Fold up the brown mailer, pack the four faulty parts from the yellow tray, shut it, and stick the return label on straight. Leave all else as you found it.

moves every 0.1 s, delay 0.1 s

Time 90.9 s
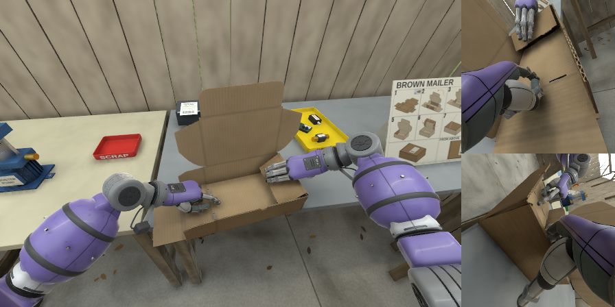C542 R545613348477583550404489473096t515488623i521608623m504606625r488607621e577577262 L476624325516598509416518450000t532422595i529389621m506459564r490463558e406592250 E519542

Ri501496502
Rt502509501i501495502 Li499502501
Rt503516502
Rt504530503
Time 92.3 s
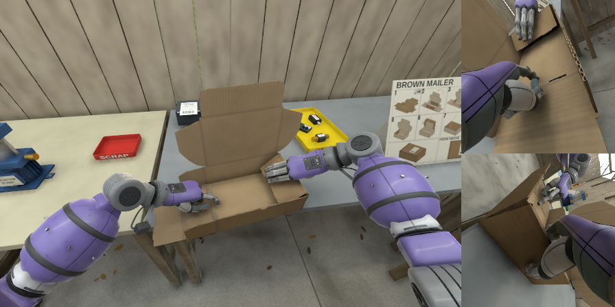C542 R545613348477583550404490474058t521533624i521606624m504606625r488607621e577577262 L476624325516598509416518450000t532422595i529389621m506459564r490463558e406592250 E519542

Ri500498501m500499500r500499500
Rt498503498i500495501m500485501r500490502
Rt498505497m500484501r499484503 Li499505502
Rt499505498m500485500r499484502
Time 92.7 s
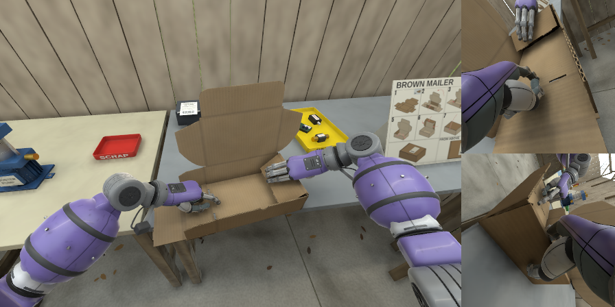C542 R545613348477583550404490473053t519534623i521606624m504599626r488601623e577577262 L476624325516598509416518450000t532422595i529389621m506459564r490463558e405592250 E519542

Ri500498500m500485499r500485501
Ri500498501m500485499r500489500
Rm500485498r500492499
Rm500485498r500495498 Li500506502
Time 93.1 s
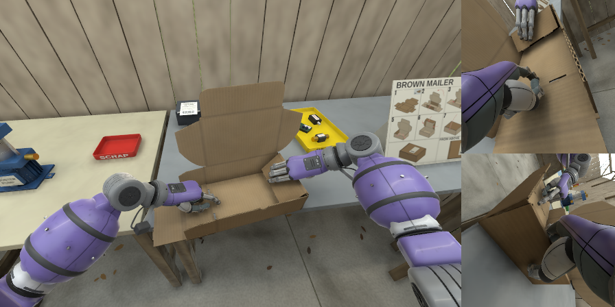C542 R545613348477583550404490473045t518534623i521602625m504587625r487582624e577577262 L476624325516598509416518450000t532422595i529390621m506459564r490463558e405592250 E519542

hold
hold
hold
Li499506502
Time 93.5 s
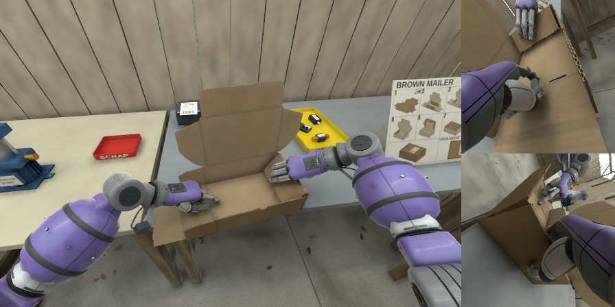C542 R545613348477583550404490473041t518534623i521601625m503580625r487579622e577577262 L476624325516598509416518450000t532422595i529390621m506459564r490463558e406592250 E519542

R500500500499500500500
R499504501495499496500
R498509502490499492500
R497513503487499489500
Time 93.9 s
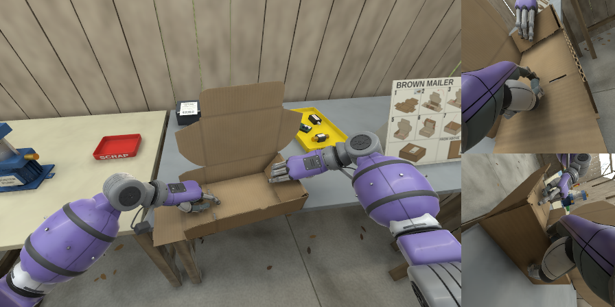C542 R545613348479586547404492473040t518535623i521601625m503578624r487579622e576574265 L476624325516598509416518450000t532422595i529390621m506459564r490463558e405592250 E519542

R496515503487500489500
R497510501491500492500
hold
hold
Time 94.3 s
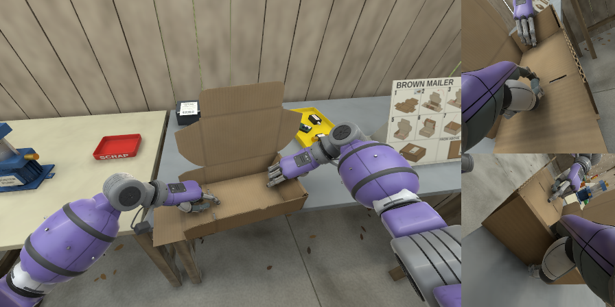C542 R544618349491594533404500473039t517535623i521601625m503575624r487579622e572568271 L476624325516598509416518450000t532422595i529391621m506459564r490463558e406592250 E519542

hold
Ri500499500m501496502r500494499
Ri500491502m501493502r500489499
Ri500484503m501493502 Li500504502
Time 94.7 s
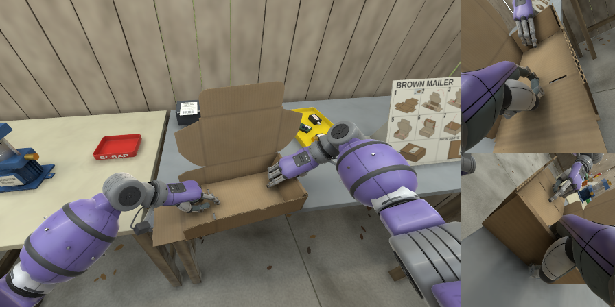C542 R544618349491594533404500473037t517535623i521600626m504575625r487576622e572568271 L476624325516598509416518450000t532422595i529391621m506459564r490463558e405592250 E519542

Ri500484502m501492501
Rm500492500r501495500
Ri500495500m500493499r501493500
Ri500496499m500494496r501492500 Li500504501
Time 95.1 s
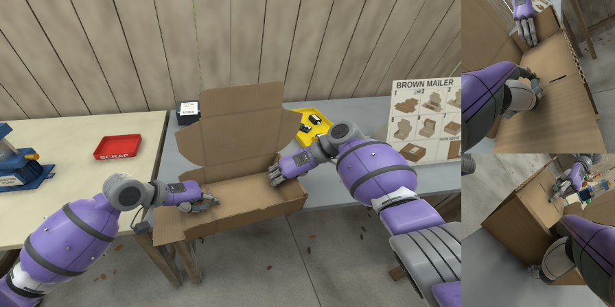C542 R544617349491594533404500473029t517533623i521583628m504572627r487569622e572568271 L476624325516598509416519450000t532422595i529390622m506459564r490463558e406592250 E519542

Ri500496499m499497497r501492499 Li500503501
hold
Ri500495499m500503500r500501498 Li500504501
Ri500495499m501504501r499502498
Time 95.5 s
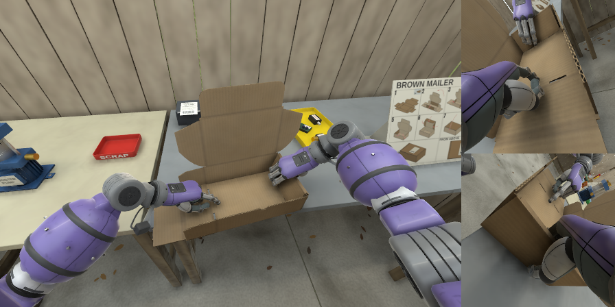C542 R544618349491594533404500473027t517533623i521578627m503572625r488568622e572568271 L476624325516598509416518450000t532422595i529390622m506459564r490463558e406592250 E519542

Ri500495499m501505501r499503498
Rt498494502i500495499m500499500r500501500
Rt499506498i500488497m500494498r501499500
Rt501520492i499480495m500490497r501498500
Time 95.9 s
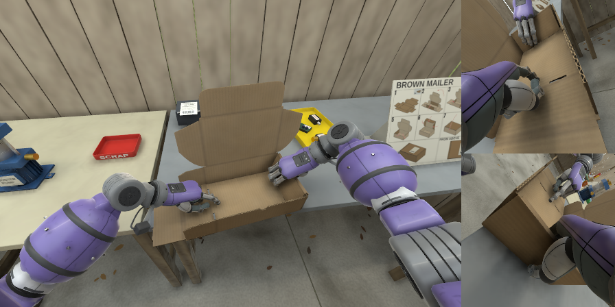C542 R544618348491594533404500473026t516532624i521574626m504573625r487571621e571568271 L476624325516598509416518450000t532422595i529390621m506459564r490463558e406592250 E519542

Rt503531486i499476494m500489497r500496499
Ri499478494m500492498
Rm500493498r500497500
Rt503528487i500481494m500493498r500498500
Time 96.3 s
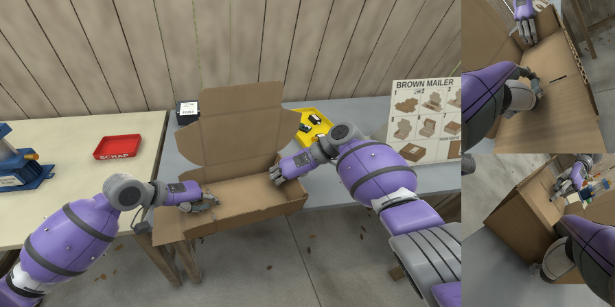C542 R544618348491594533404500473012t516539622i521566625m504566624r487567620e571568271 L476624325516598509416518450000t532422595i529392622m506459564r490463558e405592250 E519542

Ri500482494r500498500
Rm500494499r500498500
Rt503525488i499484495m500495499r500498500 Li500501501
Rm500495499r500498500
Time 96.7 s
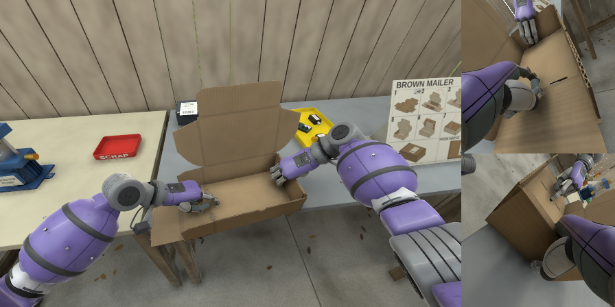C542 R545618349491594533404500473004t516543621i521561624m504562623r488564620e572568271 L476623325516598509416519450000t532422595i529393622m506459564r490463558e405592250 E519542

Rt503525488i499484495m501495499r500498500 Li500499501
Rt503526487m501494498r500498500 Li500498500
Ri499483493r500498500 Li500499500
Rt503527486i499483493r500497500 Li500498499
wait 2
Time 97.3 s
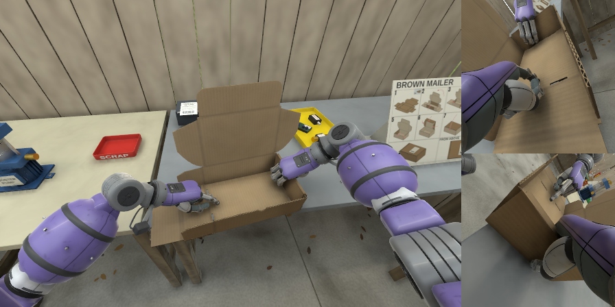C542 R545618349491594533404500473004t516542622i521561625m505562624r487562621e572568271 L476623324516598509416519450000t532422595i528392623m506459564r490463558e405592250 E519542

R497499500505500502500t503524488i499485494m500495498r500497499
R497499498510500503500t502518492i499489496m500497499 Li501498499
R497500497513500504500t502514494i500491497m500499500r500498500
R497499497514500504500t502512496i500493498 Li501498499
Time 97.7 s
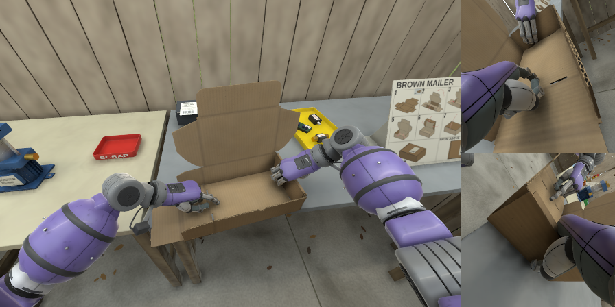C542 R544618348489590543404500474005t516542622i520561624m504562624r487562621e575574265 L476624324516598509416519450000t532422595i529390622m506459564r490463558e405592250 E519542

R497499497514500504500t502510496i500494498m499500500
R498499497513500504500t501509497i500496499m500501500
R498501497511500504500t500509497i500497499m500500499
R498504498508500503500t499508497m501500500
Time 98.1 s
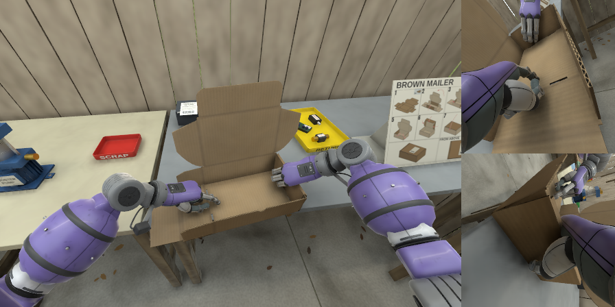C542 R544617348485581557403500475007t518539624i521560624m504562624r487560621e578580258 L476624324516598509416519450000t532422595i529389621m506459564r490463558e405592250 E519542

R498508499505499502500i500499499
R498511498t498510496m500500501
R499514498i500500501
R499516498t498509497i500497500 L501500500i500501500
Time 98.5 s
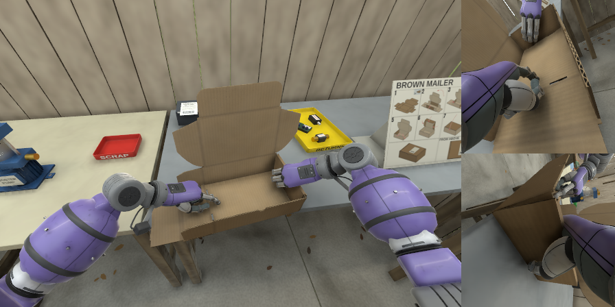C542 R544618348485579559403500475008t518538624i521559624m505562624r487560621e578581257 L476624325516598509416518450000t532422595i529389621m506459564r490463558e406592250 E519542

R499516498503499501500 L501488501
L499475501
L488468499500498501500e490491502
Rm500501500 L476469496500495500500
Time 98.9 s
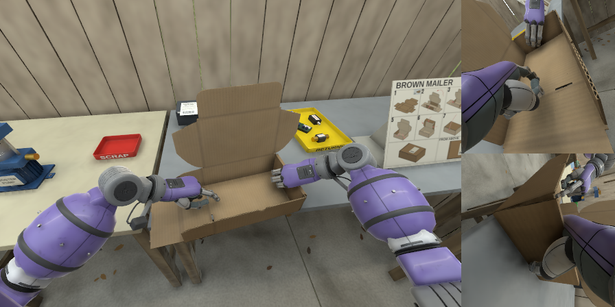C542 R543618348485580558403500475007t516538623i521559625m504562624r487560621e578581258 L474615324515598509416517449000t532422595i529390621m506459564r490463558e403590252 E519542

L464471494500492500500
L457472493500491500500
L454473492499491500500e483486474
Ri499498499 L452473492499490501500e488489473
